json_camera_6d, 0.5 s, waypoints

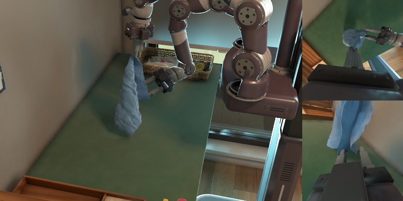R -30 -41 1614, -84 47 -28, -54 -78 31, 43. L -56 -179 1426, -14 80 58, 85 -20 48, 3. Base. Camera 1744, 2 -85 -53
{"right": {"position": [-0.030, -0.041, 1.614], "rotation": [0.070, -0.412, -0.908, -0.543, -0.780, 0.312], "gripper": 0.043}, "left": {"position": [-0.056, -0.179, 1.426], "rotation": [-0.507, -0.566, 0.650, 0.850, -0.204, 0.485], "gripper": 0.003}, "base": [0.000, 0.000, 0.000]}

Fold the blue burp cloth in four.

{"right": {"position": [-0.029, -0.041, 1.615], "rotation": [0.069, -0.411, -0.909, -0.542, -0.780, 0.312], "gripper": 0.028}, "left": {"position": [-0.056, -0.180, 1.426], "rotation": [-0.508, -0.562, 0.652, 0.850, -0.204, 0.486], "gripper": 0.000}, "base": [0.000, 0.000, 0.000]}
